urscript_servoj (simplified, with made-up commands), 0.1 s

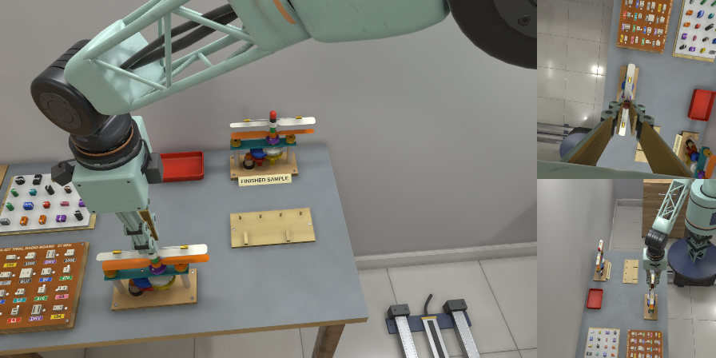R joints 57 50 75 0 55 -27, 537 -786 210, 0 0 -100, -50 -86 0, 14. Torso joints 155. Base. Camera 600 -331 879, -37 -51 -78, -81 58 1
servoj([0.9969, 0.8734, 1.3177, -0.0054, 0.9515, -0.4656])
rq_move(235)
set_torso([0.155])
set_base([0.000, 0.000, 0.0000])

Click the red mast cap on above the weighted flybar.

servoj([0.9968, 0.8789, 1.3183, -0.0058, 0.9462, -0.4654])
rq_move(255)
set_base([0.000, 0.000, -0.0002])
